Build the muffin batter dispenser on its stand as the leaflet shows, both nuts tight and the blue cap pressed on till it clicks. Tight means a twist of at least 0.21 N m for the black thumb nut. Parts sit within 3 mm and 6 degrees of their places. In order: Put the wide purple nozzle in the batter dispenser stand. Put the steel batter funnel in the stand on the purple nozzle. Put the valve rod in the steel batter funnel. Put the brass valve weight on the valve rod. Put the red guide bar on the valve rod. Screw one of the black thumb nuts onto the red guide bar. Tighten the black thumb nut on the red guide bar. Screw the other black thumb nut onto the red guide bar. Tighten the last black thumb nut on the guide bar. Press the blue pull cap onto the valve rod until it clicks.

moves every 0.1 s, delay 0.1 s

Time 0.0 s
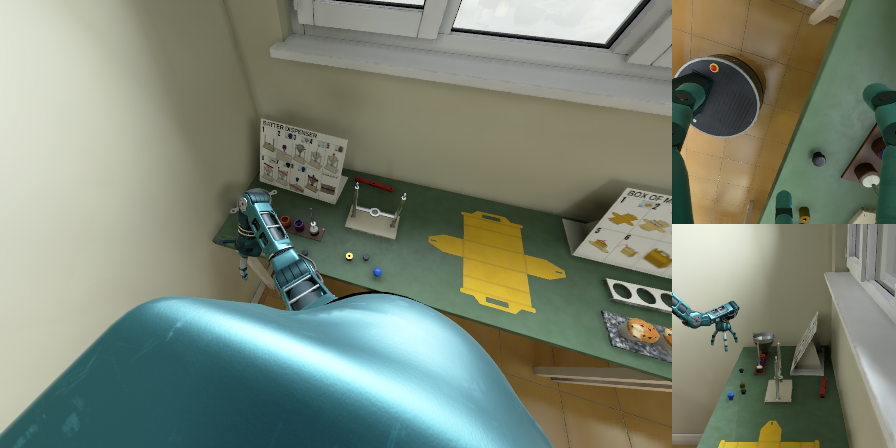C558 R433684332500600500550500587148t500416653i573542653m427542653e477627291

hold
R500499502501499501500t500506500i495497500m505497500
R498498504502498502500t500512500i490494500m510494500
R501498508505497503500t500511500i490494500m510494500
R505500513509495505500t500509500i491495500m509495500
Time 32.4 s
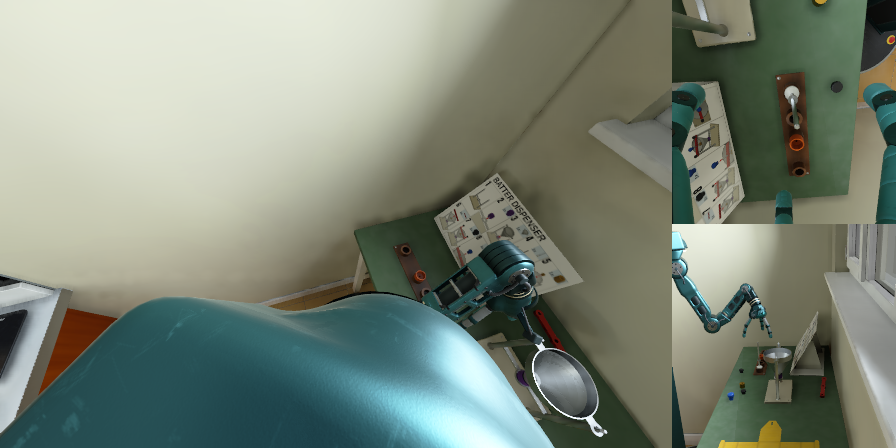C558 R593656285500600500406500535148t500416653i573542652m427542653e533639263

R493514506
R498507502
R500502500501500500500
hold
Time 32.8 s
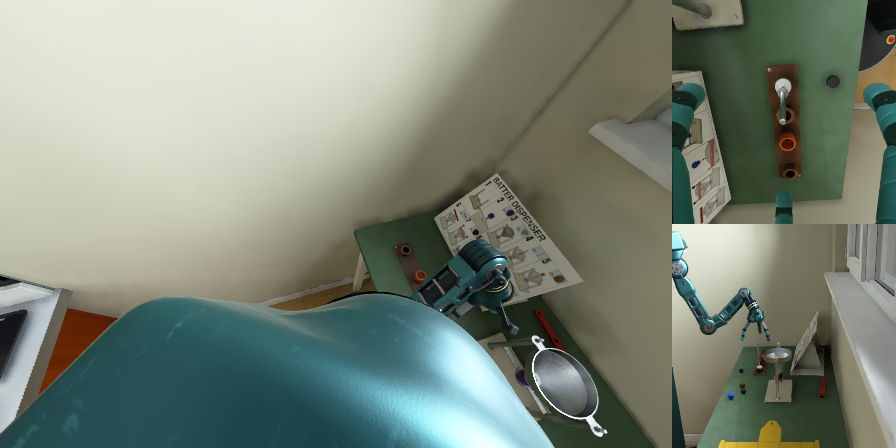C558 R589662289500600500405500532148t500416653i573542652m427542653e529641262

hold
R500504500t500502499i497498500m502499499
R500507500t500508499i492496500m507496499
R500509500t500511500i490494500m510494500
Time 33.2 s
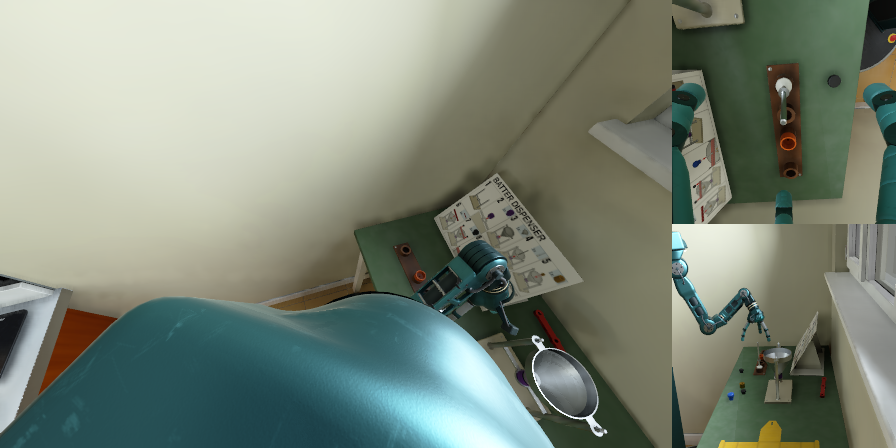C558 R589662289500600501405500532148t500417653i572542652m428542653e528641262

R501510500t500511500i490494500m510494500
R501511500t500508500i490494500m510494500
R500511500t500506500i490494500m510494500
R499510500t500505500i490494500m510494500
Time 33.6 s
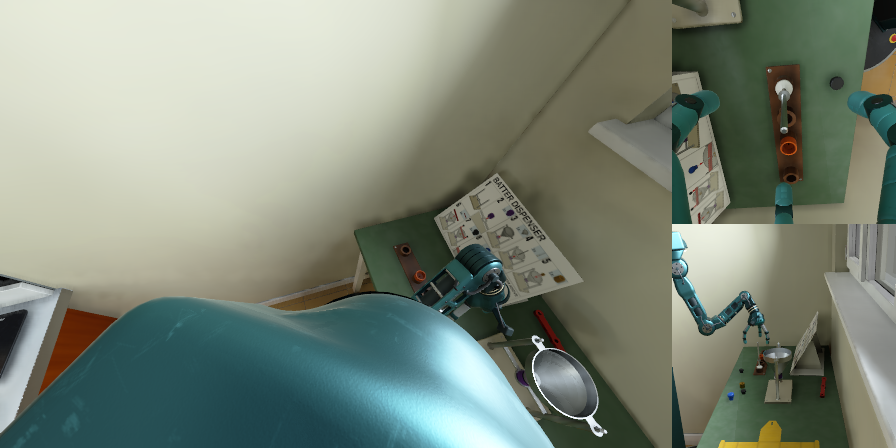C558 R589667289500600500405500533122t500430653i560534653m440535653e527642261

R500510501t500506500i490494500m510494500
R500510501t500507500i490494500m510494500
R500511500t500508500i490494500m510494500
R500511500t500509500i490494500m510494500
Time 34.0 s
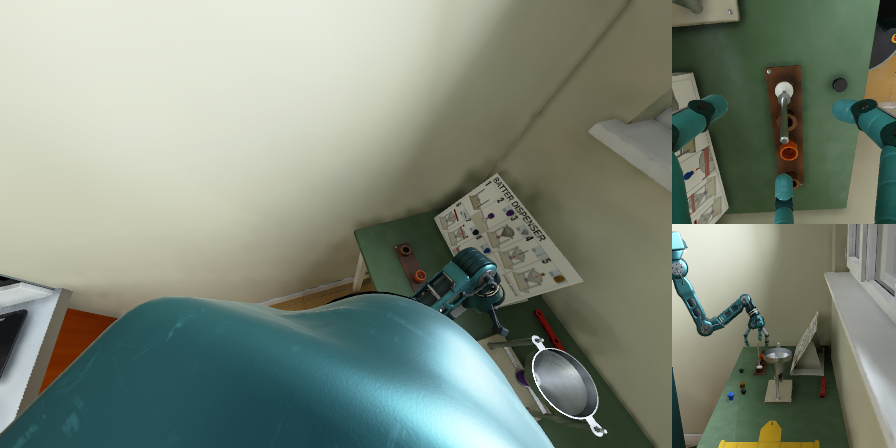C558 R589671289500600500405500533099t500437653i548527653m452528652e525643260

R500511499t500509500i490494500m510494500
R500510500t500509500i490494500m510494500
R500510500t500509500i489494500m510494500
R500510500t500511500i489494500m511494500
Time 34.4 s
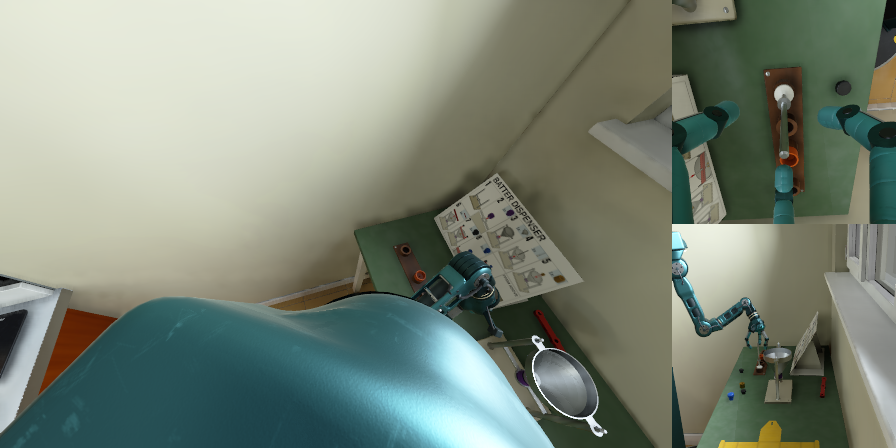C558 R589676289500600500405499532070t500449653i534520653m465520653e523643258

R500510500t500512500i489494500m511494500
R500511500t500512500i489494500m511494500
R500511500t500513500i495497500m505497500
R500511500t500513500i495497500m505497500
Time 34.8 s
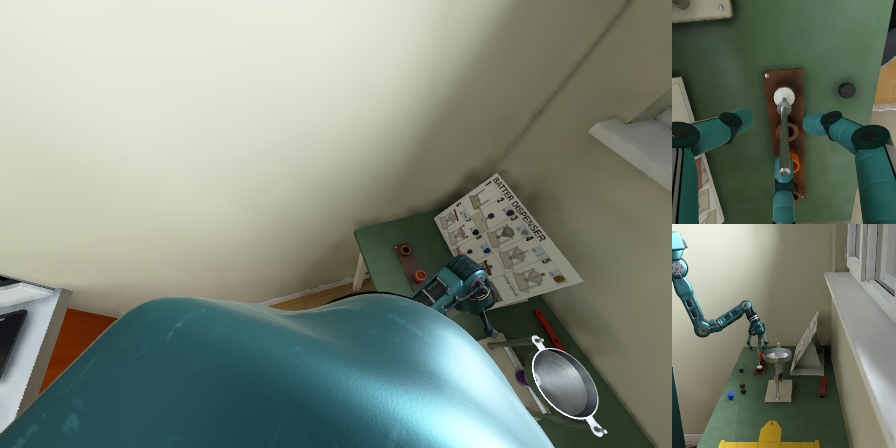C558 R589680289500600500405500532045t500462653i523513653m476514653e522644258

R500511500t500513500
R500510500t500503499i493496498m507496498
R500510500t500502500i499499500m501499500
Rt500502500
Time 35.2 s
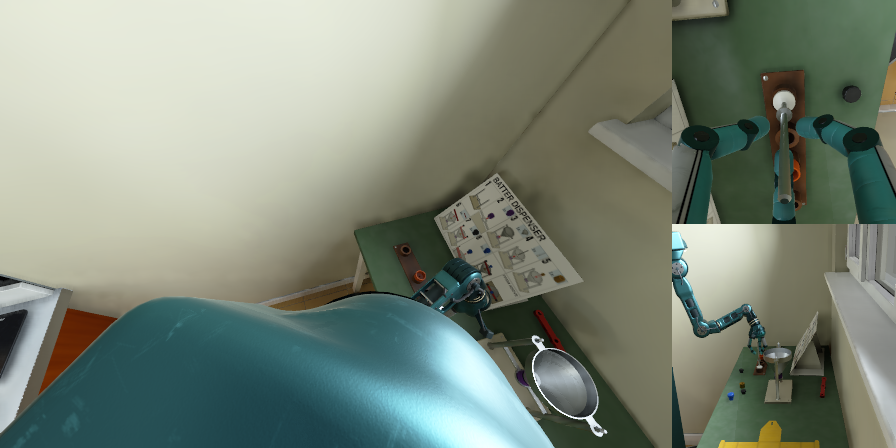C558 R589685289500600500405500532027t500476653i518510653m482511652e521644257

R500502500
hold
Rt500501500
Rt500503500i497498500m503498500
Rt500505500i495497500m505497500
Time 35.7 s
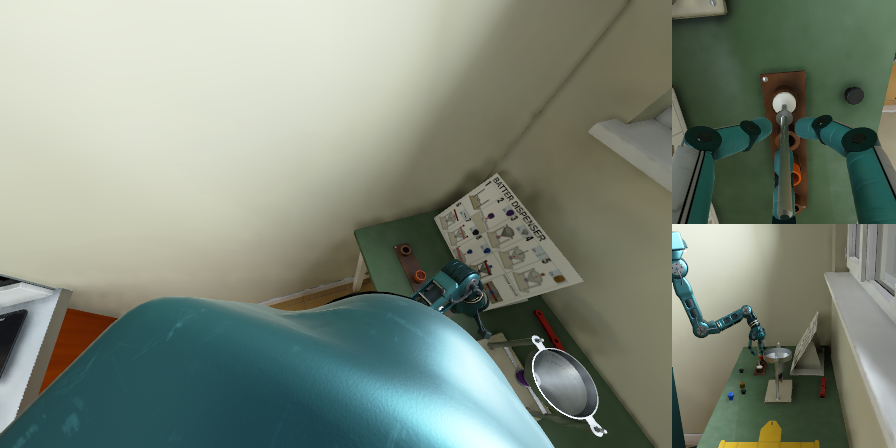C558 R589687289500600500405500532026t500478653i518510653m482511653e521644257

Rt500505500
Rt500505500i495497500m505497500
Rt500505500i495497500m505497500
Rt500505500i495497500m505497500
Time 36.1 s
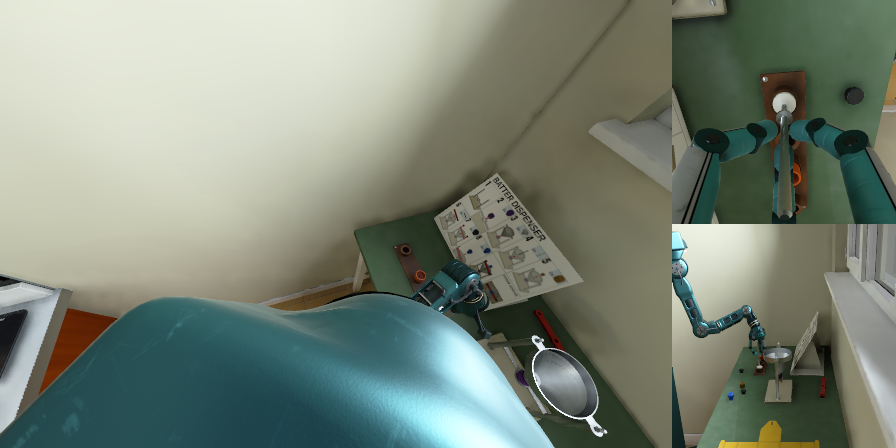C558 R589687289500600500405500532011t500485653i512507653m488507653e521644257

Rt500505500i495497500m505497500
Rt500505500i494497500m505497500
Rt500505500i499499499m501499499
Rt500505497i491495495m509495495
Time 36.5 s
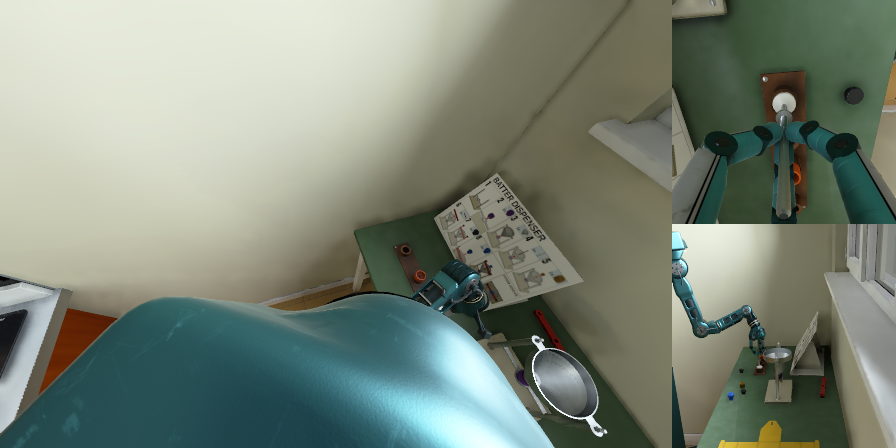C558 R589686289500600501405500532005t500490654i509505654m490506654e521644257

Rt500510493i484491489m516491489
Rt500515490i478488485m521488485
R500499500
R499495500t500514492i480489486
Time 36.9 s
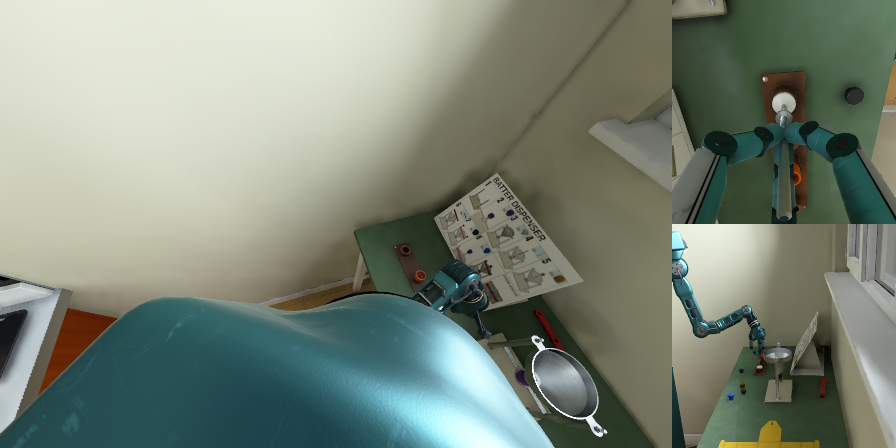C558 R589687289500600500405500532002t500491652i508505653m492505653e521644256

R500489500
R501480500m520489487
R502472498500499500500
R507463493
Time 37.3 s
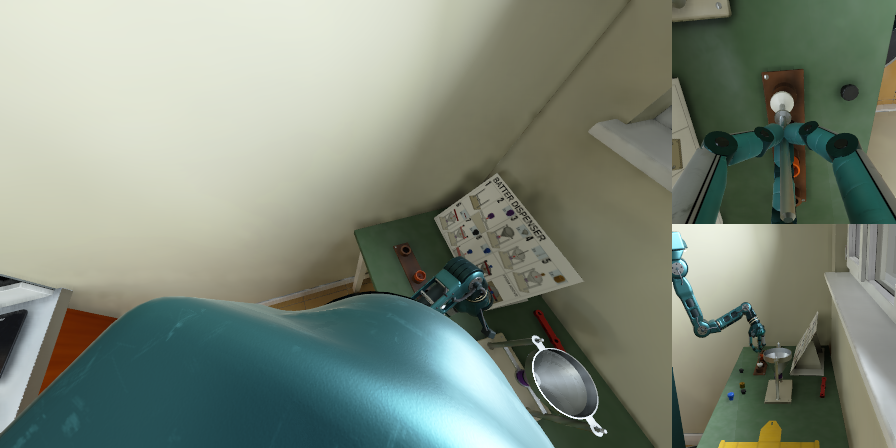C558 R589680289500600501405500532002t500491652i508505653m492505653e522644257

R513457486499499500500
R519455480
R522456477500501500500
R524456476
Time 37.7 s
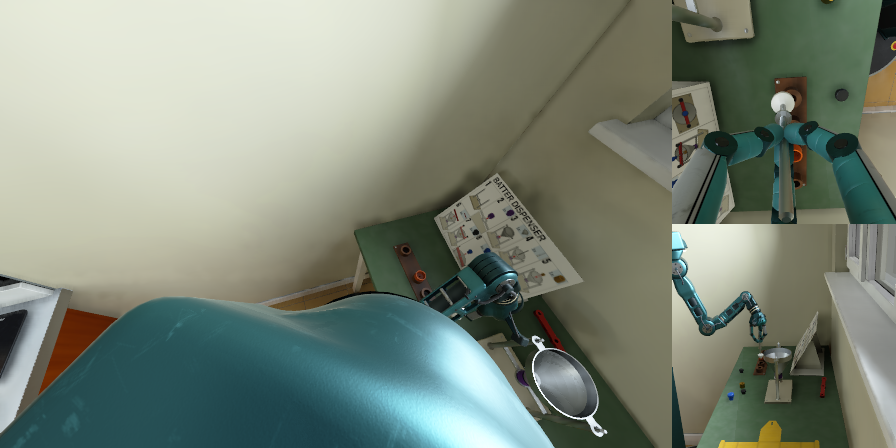C558 R595663283500600500405500531002t500491652i508505653m492505653e529641260

R525457476500499501500
R526458475
R527460474499499500500
R528463472499499500500
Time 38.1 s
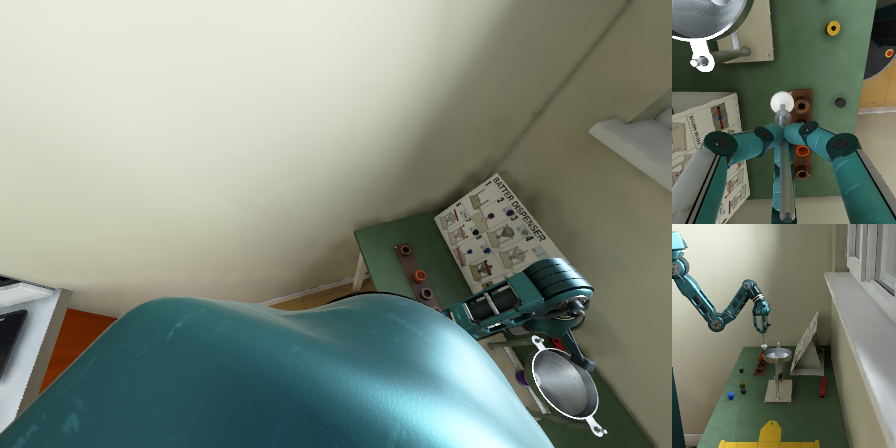C558 R608642271500600500405500531002t500491652i508505653m492505653e548633261

R530465471
R533471468
R535480465500501499500
R534494465500503499500
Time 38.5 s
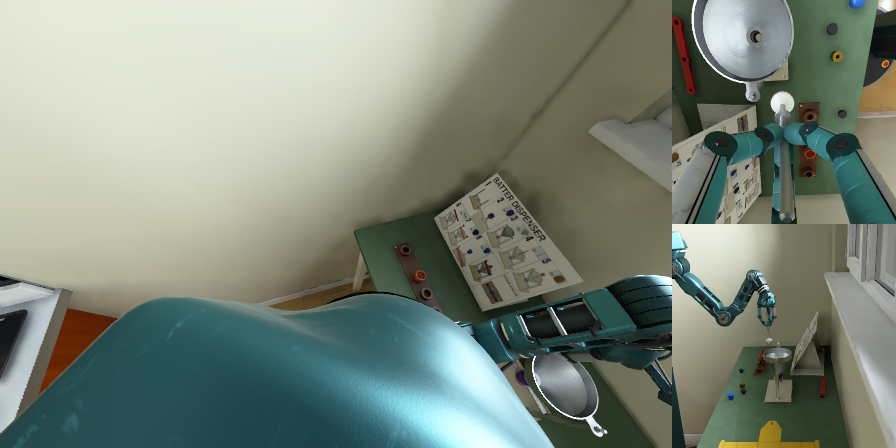C558 R621630257499600500405499530002t500491652i508505653m492505653e563623255

R531508468500504499500
R526525472500504499500
R521537477500504499500
R514542484
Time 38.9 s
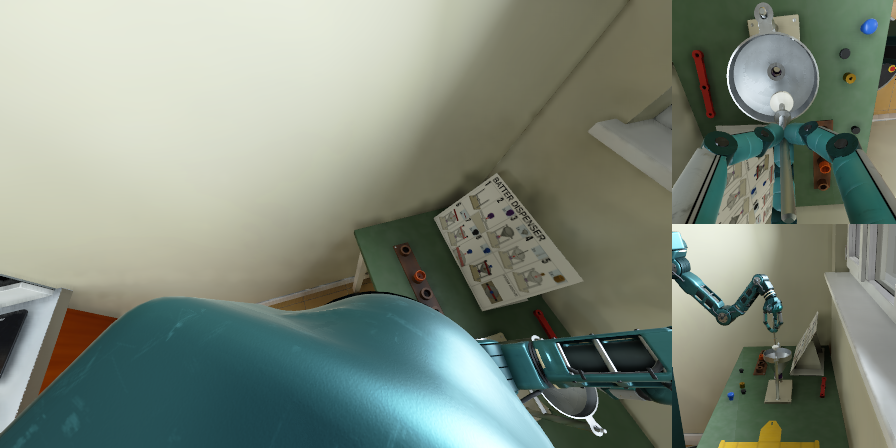C558 R632637246499600500406499535002t500491652i508505653m492505653e566621250

R510539491499502499500
R505530496
R502519498
R500509499
